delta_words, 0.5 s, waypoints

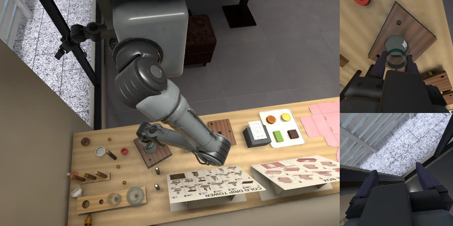R -609 857 792, -72 69 5, 30 25 92, 94. L -112 1058 306, 0 100 0, 59 0 81, 47. Base. Camera 1164, 0 90 43, 100 0 0

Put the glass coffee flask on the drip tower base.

R right 0 L down 1 tipaway 0 open 15 B500500500
